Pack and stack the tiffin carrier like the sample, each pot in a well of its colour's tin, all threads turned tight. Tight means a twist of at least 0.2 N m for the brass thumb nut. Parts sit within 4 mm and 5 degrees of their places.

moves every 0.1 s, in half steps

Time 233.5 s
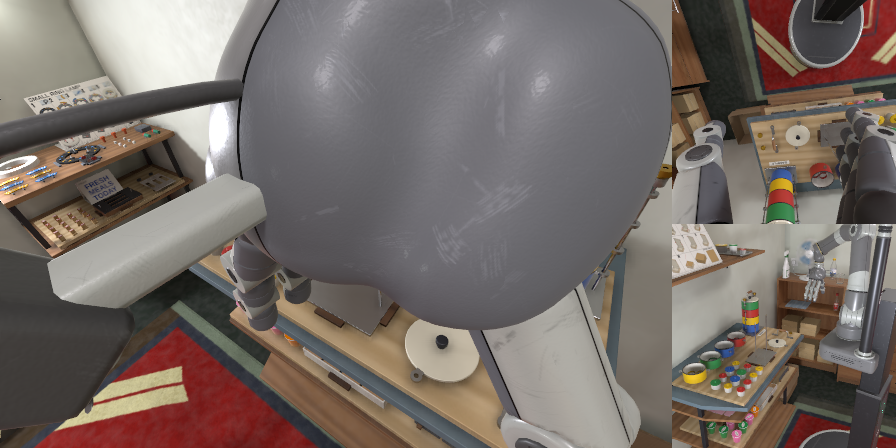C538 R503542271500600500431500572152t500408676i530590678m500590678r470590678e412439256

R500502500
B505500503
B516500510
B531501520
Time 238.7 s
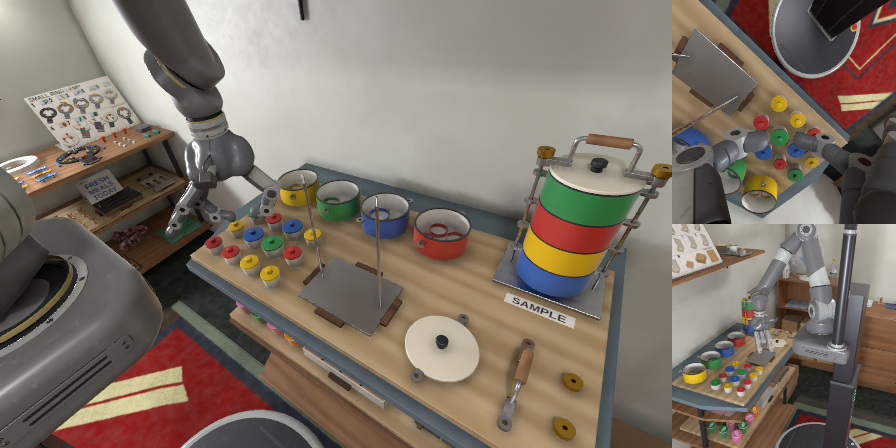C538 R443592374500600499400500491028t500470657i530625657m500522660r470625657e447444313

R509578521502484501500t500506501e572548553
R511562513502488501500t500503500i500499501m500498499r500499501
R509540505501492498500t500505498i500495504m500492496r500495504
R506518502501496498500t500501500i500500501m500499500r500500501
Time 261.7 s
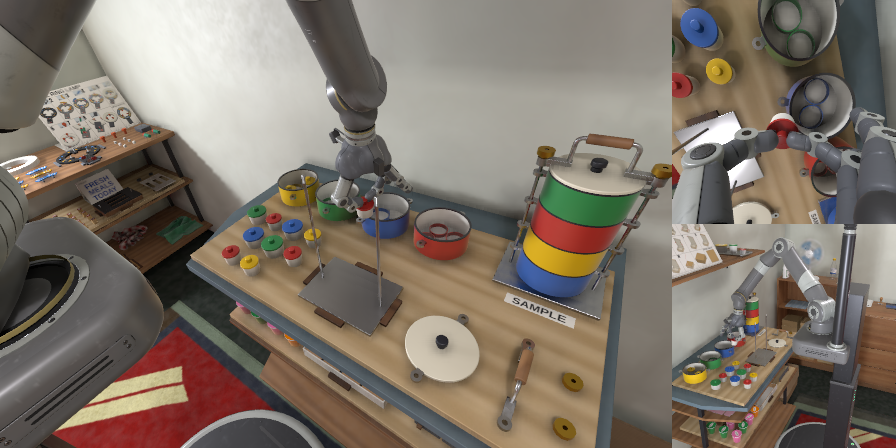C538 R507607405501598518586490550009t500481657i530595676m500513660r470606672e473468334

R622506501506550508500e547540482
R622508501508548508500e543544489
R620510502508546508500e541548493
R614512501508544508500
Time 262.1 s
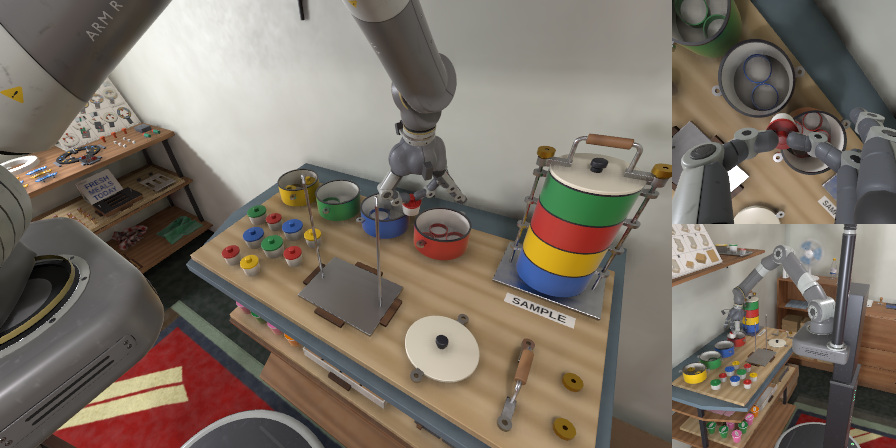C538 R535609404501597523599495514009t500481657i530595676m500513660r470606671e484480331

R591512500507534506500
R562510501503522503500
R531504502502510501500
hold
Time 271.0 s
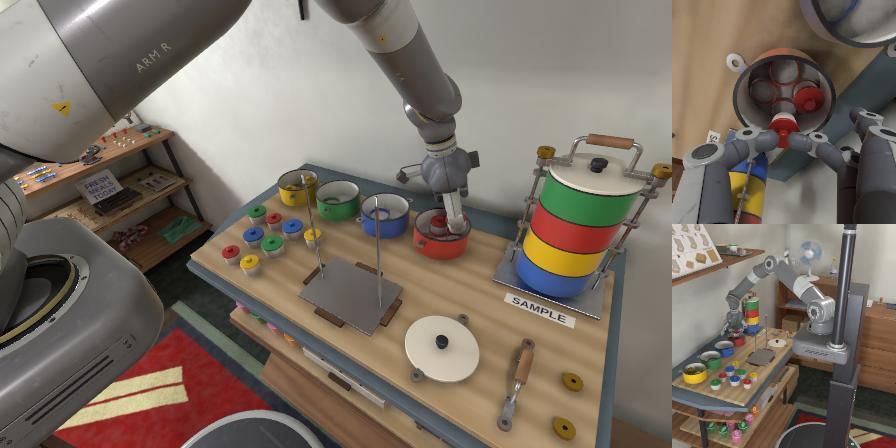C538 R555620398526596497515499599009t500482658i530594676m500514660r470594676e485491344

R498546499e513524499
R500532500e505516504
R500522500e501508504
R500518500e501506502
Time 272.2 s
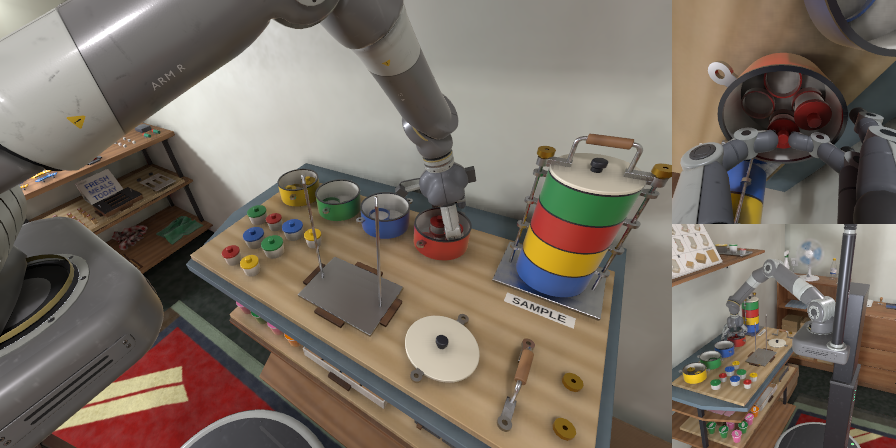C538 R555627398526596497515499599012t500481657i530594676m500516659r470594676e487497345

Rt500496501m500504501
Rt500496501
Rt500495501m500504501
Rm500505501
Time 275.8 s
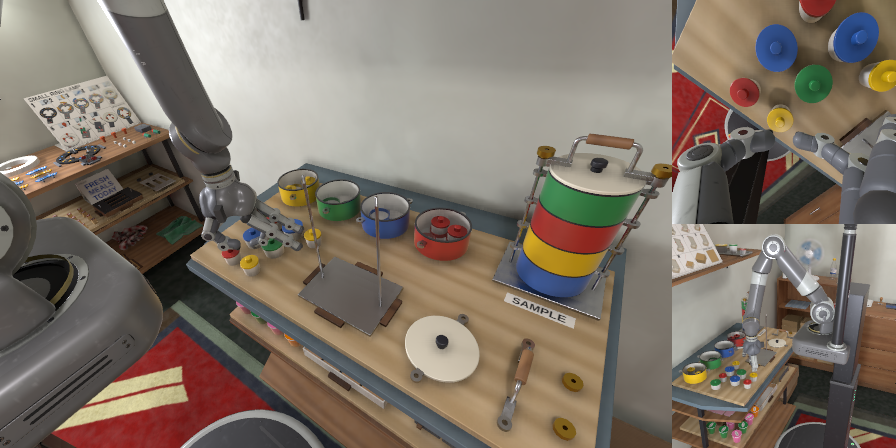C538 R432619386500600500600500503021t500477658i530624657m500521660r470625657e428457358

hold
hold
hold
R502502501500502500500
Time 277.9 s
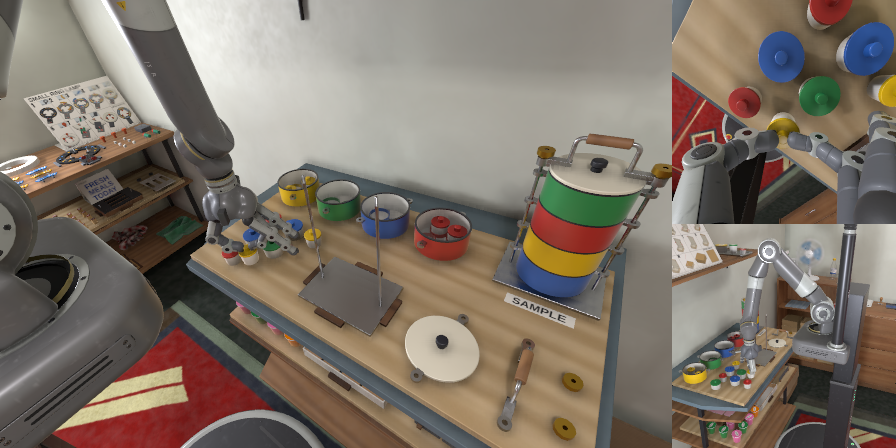C538 R432622391502600498600499509009t500482657i530611668m500514659r470612667e427461363

R515434575493478496500t500505498i500492505m500492496r500492505e496472468
R525442590493474496500i500492505r500492505
R533458598493474496500i500492504r500492505
R538470602492474498500i500494503r500492505
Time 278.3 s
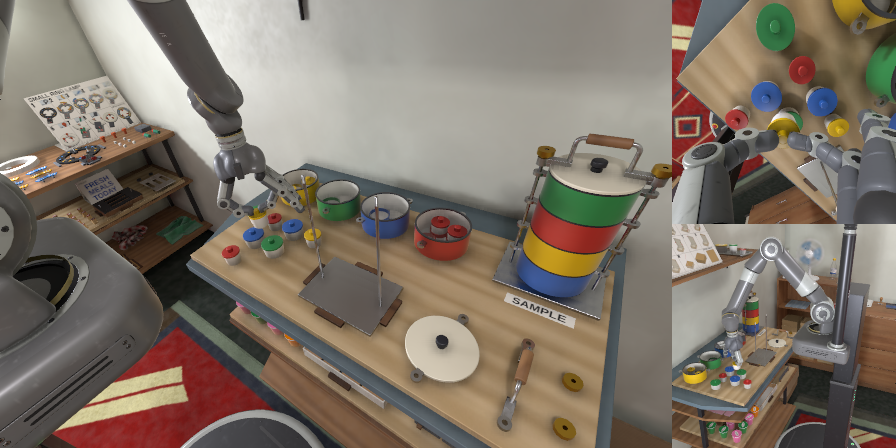C538 R438610411505600493596497528009t500482657i530601673m500514659r470602673e428459361

R542480603492476498500
R544488604493480496500i500495502
R544492604493482496500
R539500604493488494500
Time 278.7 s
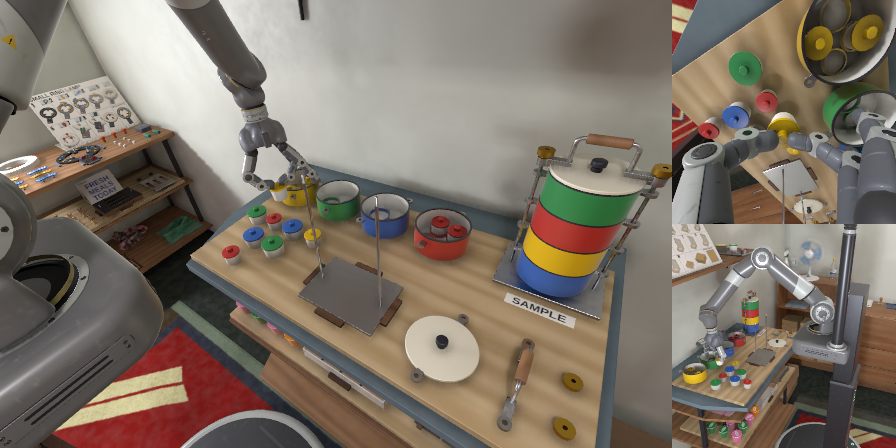C538 R449607434509599488590497543009t500482657i530596675m500514659r470598676e432470370

R538508602491492493500
R532512594491490493500
R530514587491484493500
R524514577493482496500
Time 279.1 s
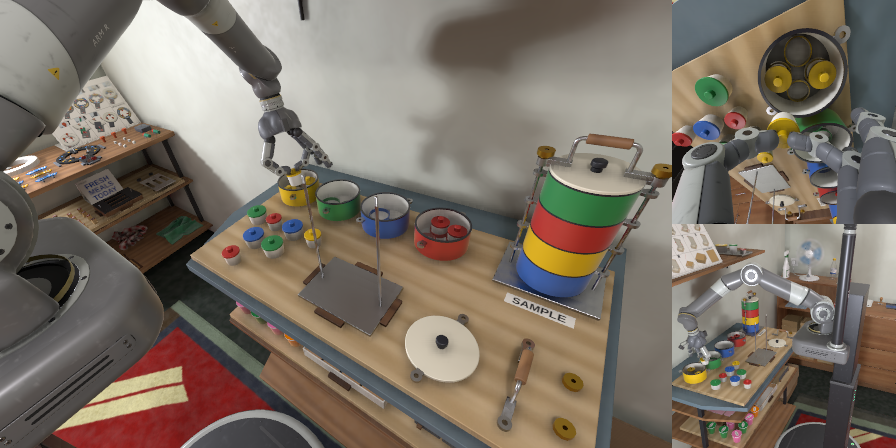C538 R455609452514597482587497550009t500482657i530596676m500514659r470598676e432489383

R520512564494484498500
R515508544496486499500
R507504521
hold
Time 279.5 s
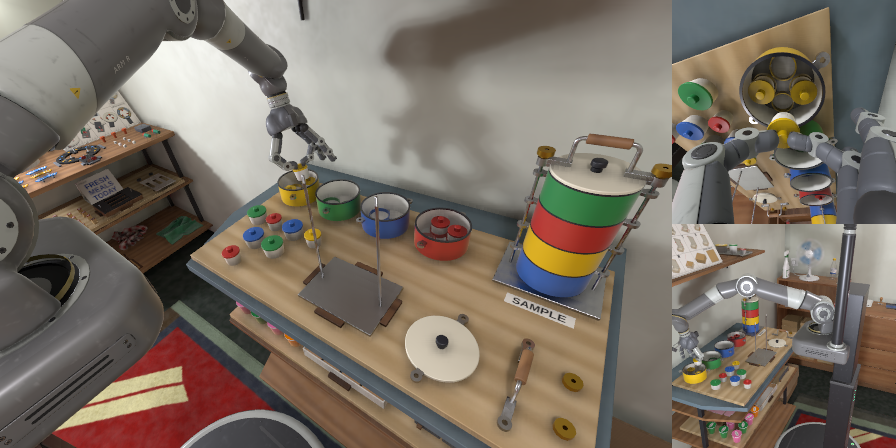C538 R459610462516596479581499558009t500482657i530596676m500514659r470598676e431502389

hold
hold
R501524498500502500500
R499546496500504500500
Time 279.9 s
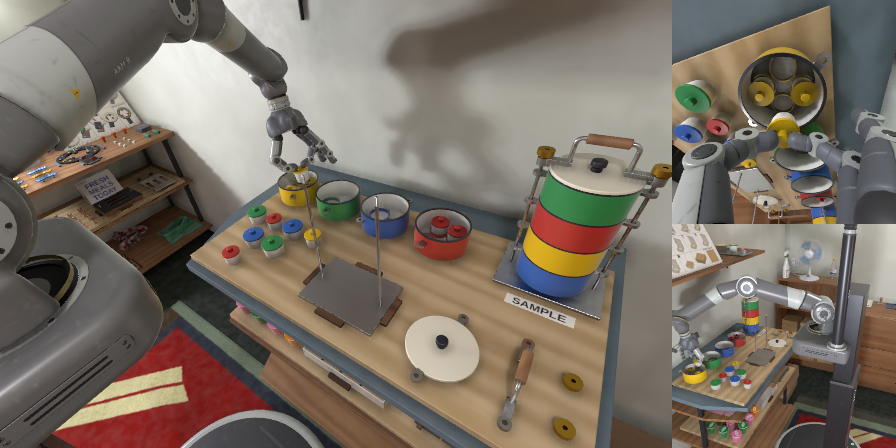C538 R459614461516596479582499557009t500482657i530596676m500514659r470598676e431503389

R499558496
R499554498
R500544500
R500532500
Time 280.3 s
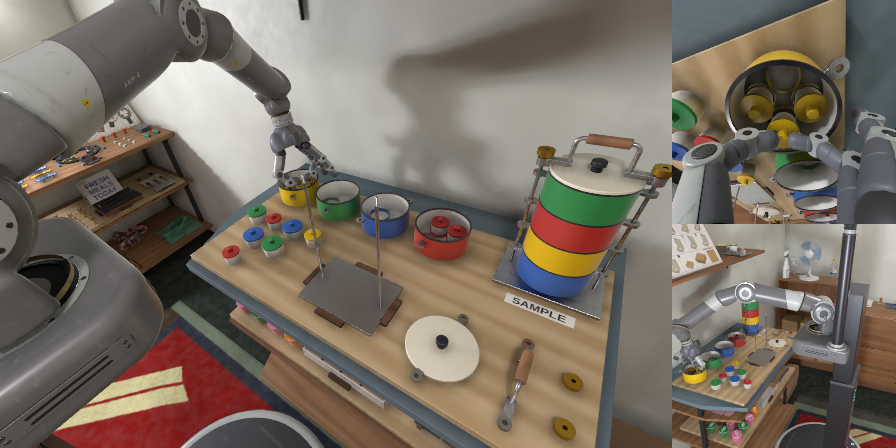C538 R458623461516596479583499556009t500482657i530596676m500514659r470598676e432510391

R500524500
R500520500e509506498
hold
R502504499t500504498m500494497r500501499
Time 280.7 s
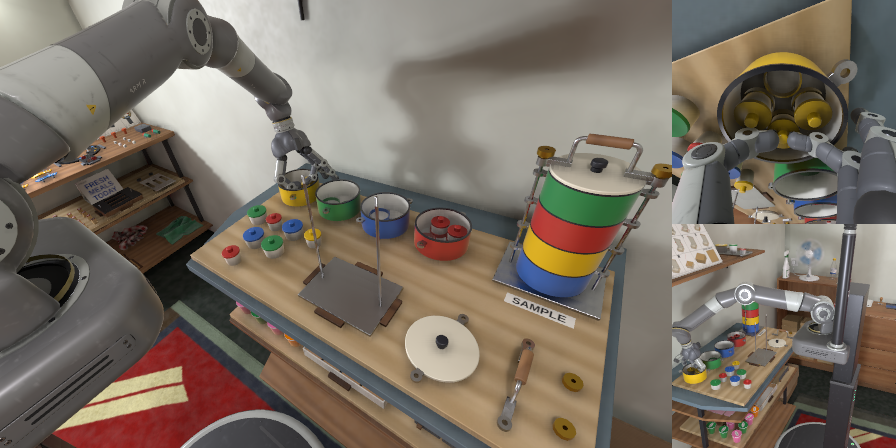C538 R458627461516597479582499557009t500482657i530596676m500514659r470598676e433512391

Rt500501499m500498499r500500499
R500502500t500499500m500501500r500500501
Rt500497500m500502500r500500501
Rt500497500m500503500r500499501
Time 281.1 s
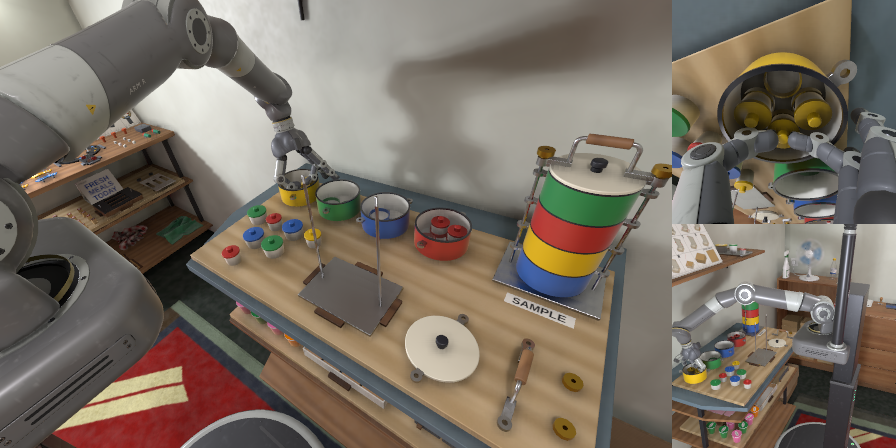C538 R458627461516597479582499557011t500481657i530596676m500515659r470600675e433512391

hold
Rr500498500
Rt500497500r500504497
Rt500497501m500503501
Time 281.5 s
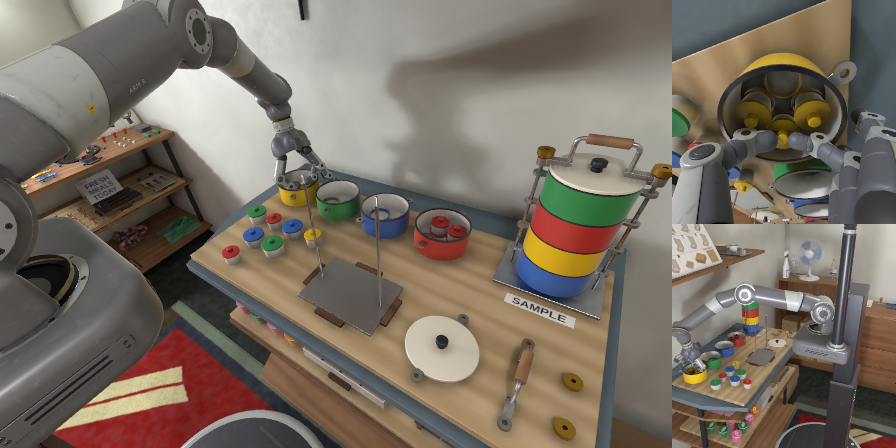C538 R458627461516597479582499557012t500480657i530596676m500515659r470591680e433512391

Rm500504501
Rt500497501
Rt500496501
Rm500505501
R500498500
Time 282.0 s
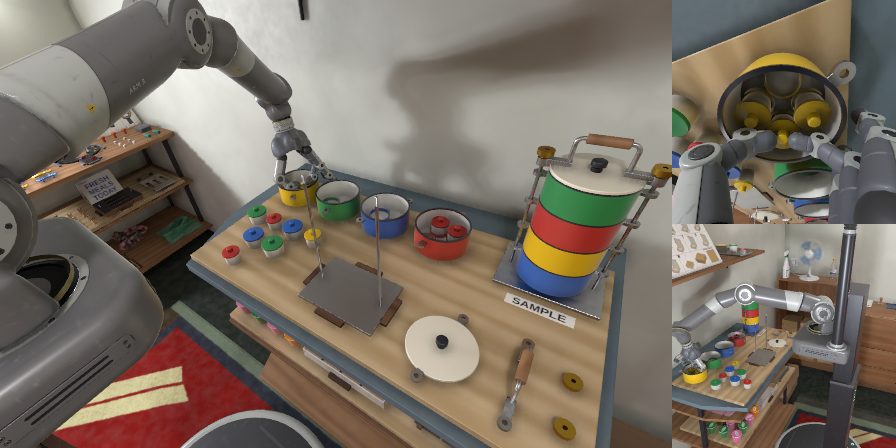C538 R458627461516597479582499557012t500480657i530596676m500515659r470591680e433512391

R499480498
R496462493502504501500t500494502m500507502
R481458472506516500500t500498501i500507497m500504501r500511494
R463466446511530499500t500500501i500516491m500501500r500518490
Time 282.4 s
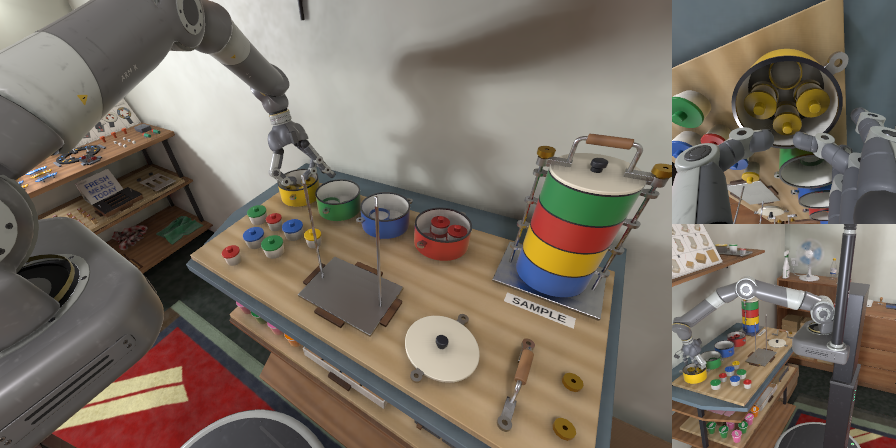C538 R457620458515597480585498552024t500475658i530597675m500522660r470592679e432503389

R451476428513540499500t500502500i500517490r500525484
R448486419515546500500i500516489
R446496412515550500500i500514490m500499500r500512491
R443504405512554501500i500510492r500515488
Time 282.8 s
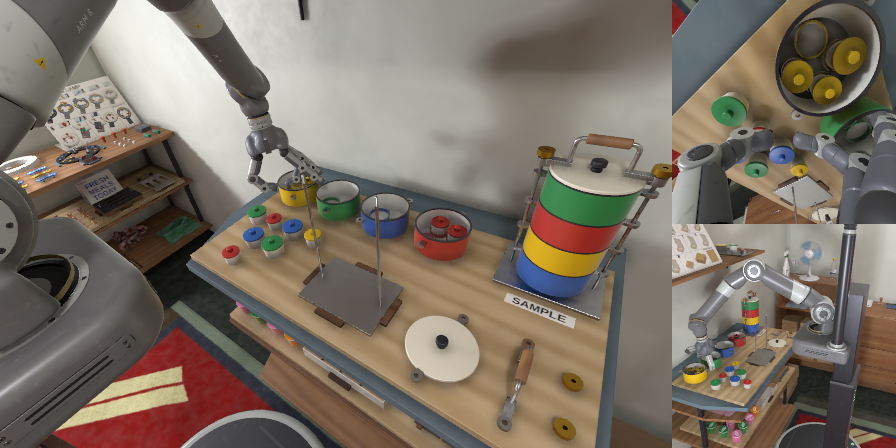C538 R446617444511599487597493524022t500477658i530614665m500522660r470611668e428481379

R444510401510556501500i500507494
R444512401510556501500i500504497
R446512402510554503500i500503498
R444510401508554502500
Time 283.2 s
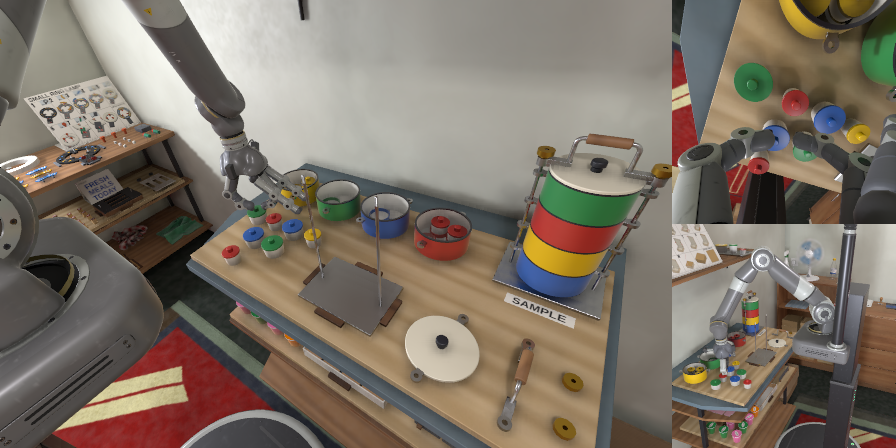C538 R431618420505600494597493476021t500477658i530625657m500521660r470624657e421468371

R446508404507552504500
R447506406507546504500
R455504421505536504500
R466502443505526504500
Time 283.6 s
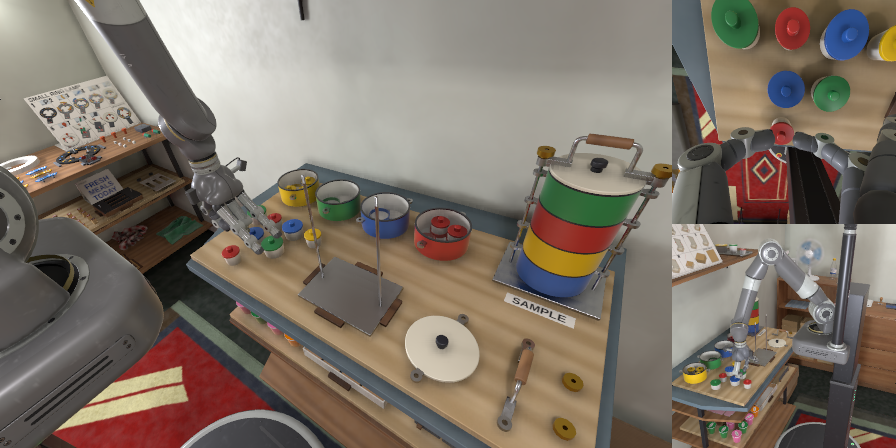C538 R420619400502600499582498443021t500477658i530625657m500521660r470625657e413460364

R482502468503514503500
R495502488499504502500
R498504499
R499504502
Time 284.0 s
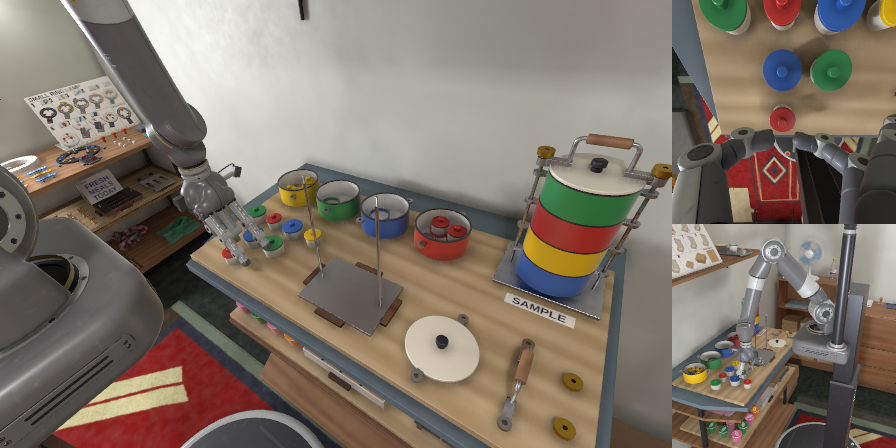C538 R417619396500600500578500438021t500477658i530625657m500521660r470625657e413459362

hold
R500516500
R500540500
R499552502
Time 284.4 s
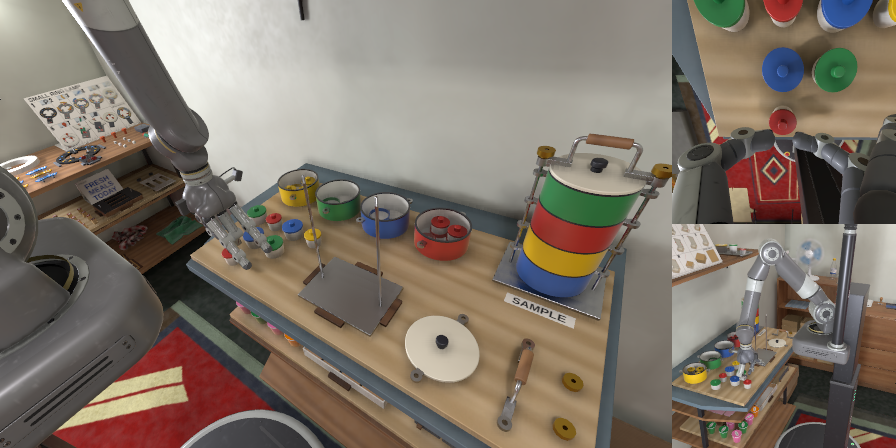C538 R417622396500600500579500438021t500477658i530625657m500521660r470625657e413462366

R499548502t500501500
R501534498t500505500m500495500
R501518498
Rm500495500
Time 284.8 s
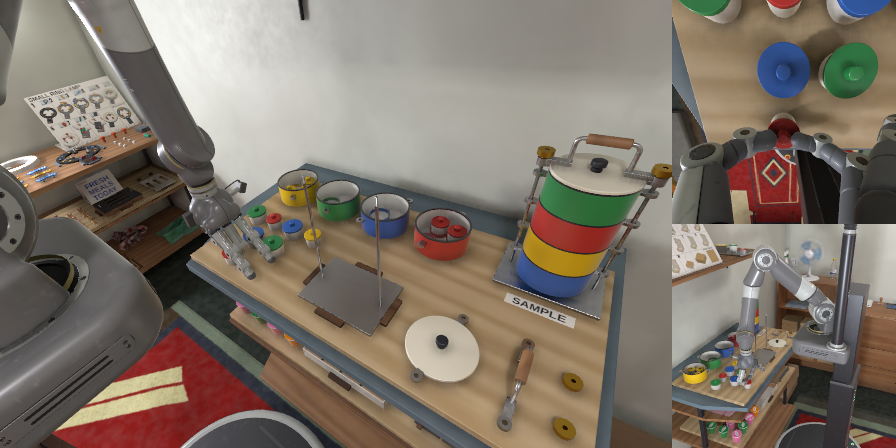C538 R417630396500600500579500438014t500480658i530625657m500518660r470625657e414467371

Rt500503500m500495500
R501506498t500498500m500499500
Rt500499499i500499501m500498499r500499501
Rt500501499i500496504m500495498r500496504
R500500500t500504498i500491507m500493497r500491507
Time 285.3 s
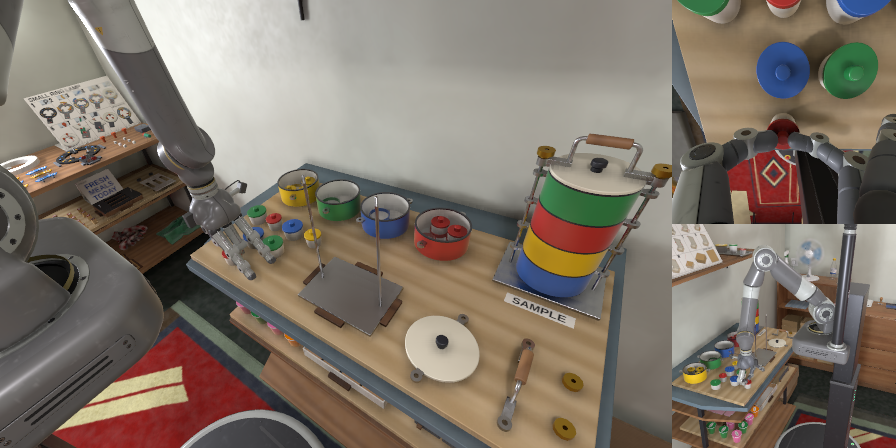C538 R417631396500600500579500438011t500481657i530623659m500515659r470623659e414467371

R501492498i500491507r500491508
R515474500499506502500t500505498i500492506m500493497r500492506
R534452503500514506500i500492506r500492506e548458453
R560442515500522508500t500505498i500492505r500492505e569458445
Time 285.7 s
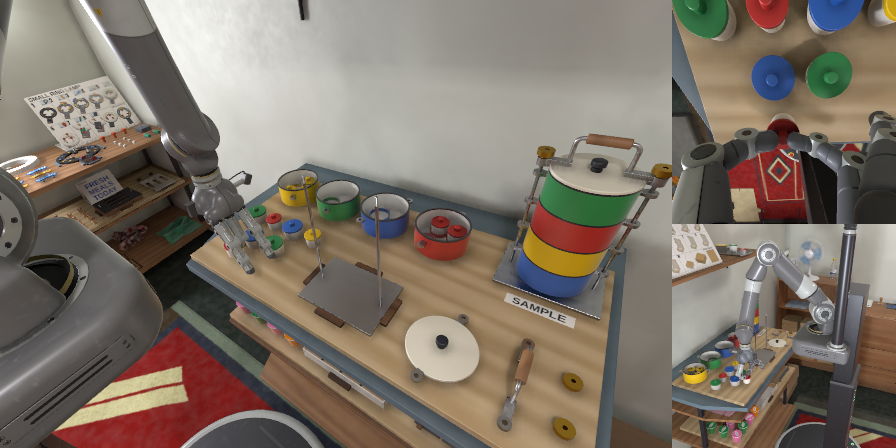C538 R420624397498600500575502434009t500481657i530613666m500514659r470613666e418462366

R586442528500528508500t500505498i500492505r500492505
R598452542500530508500i500492505m500493497r500492505
R602468551497528510500t500505498i500492505r500492505
R608480553498526508500i500492504r500493504
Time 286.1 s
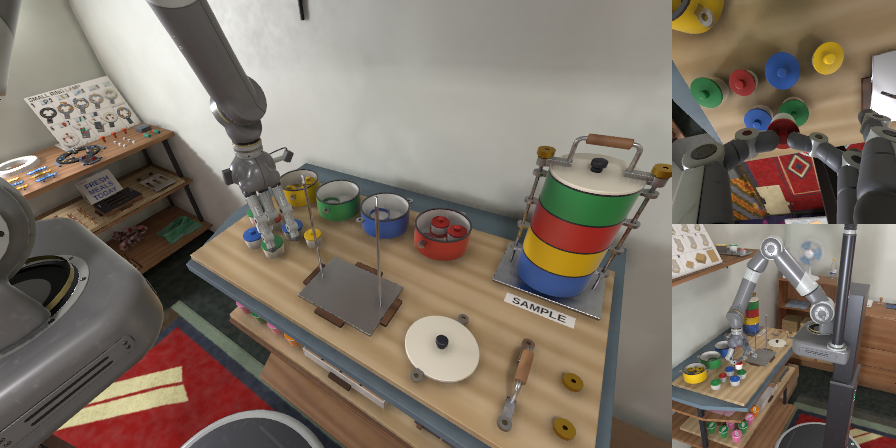C538 R441613405492600501559505419009t500482657i530603672m500514659r470604672e433459358

R611484549498522508500
R613486542498518506500
R616488532500514506500i500496502m500492496r500498501
R618490516500510506500
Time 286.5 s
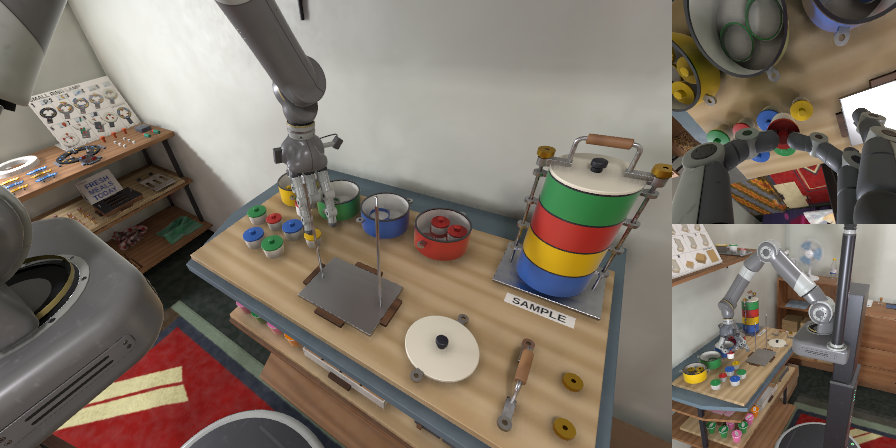C538 R470609414486599501545507411009t500482657i530597676m500514659r470599675e446465359

R620490500500508506500e567524483
R620492488500508506500
R618494479500510506500
R615498474498516506500
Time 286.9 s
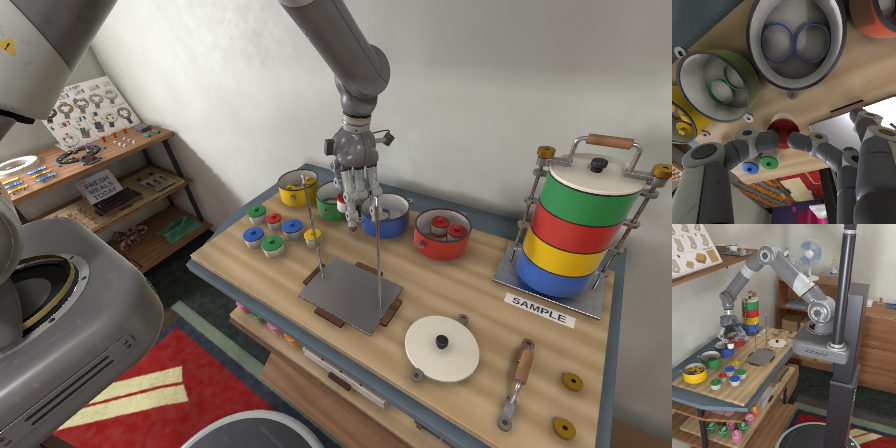C538 R496607411481598502538509408009t500482657i530595677m500514659r470598675e460472356

R616502470496524505500
R618506471495532505500
R618510473492536506500
R615514474490540506500
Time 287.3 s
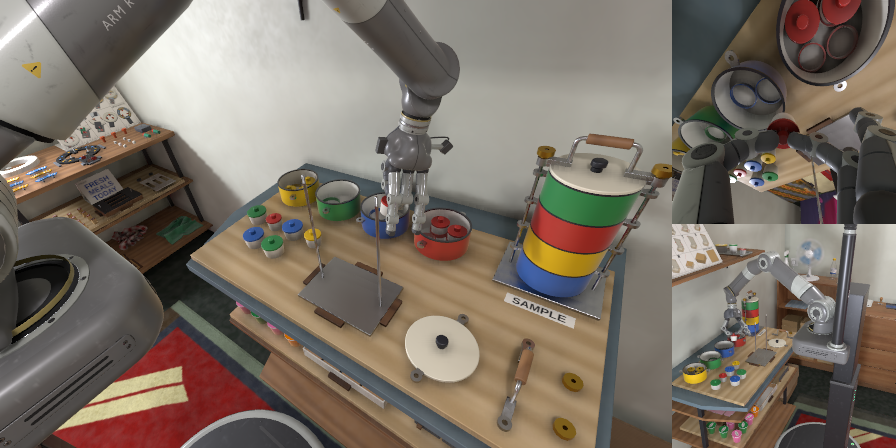C538 R523608403476597502513505401009t500482657i530595677m500514659r470598675e472483354

R615514474491544504500
R598512477493540502500
R571510482493530502500
R540508492496518501500
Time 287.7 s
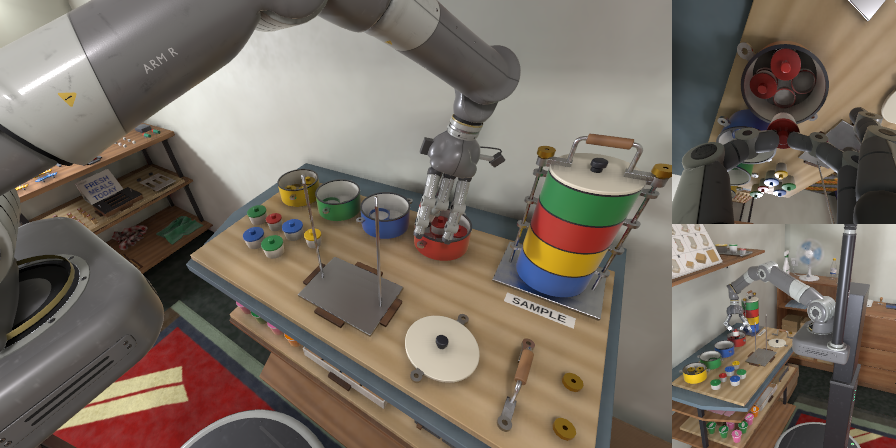C538 R542610399474596502486499401009t500482657i530595677m500514659r470598675e482499354

R515504498
hold
hold
R498506501
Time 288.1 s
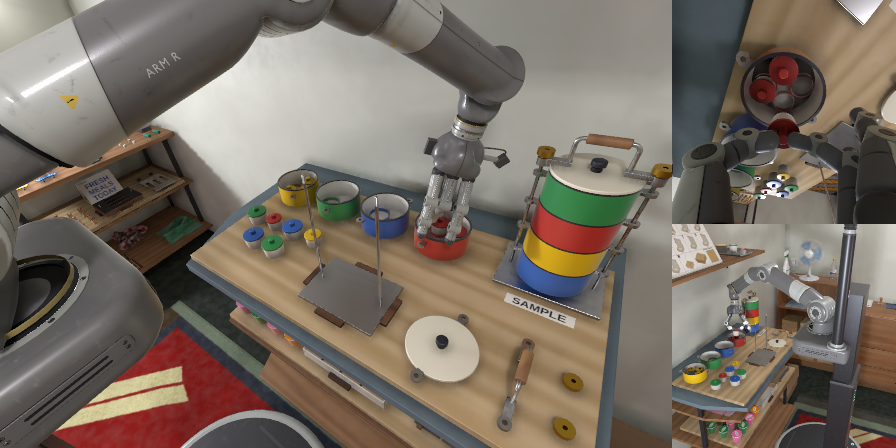C538 R543610398474597503485499401009t500482657i530595677m500514659r470598675e483501353

R498526499e505506495
R499546498
R501556496
R502554501
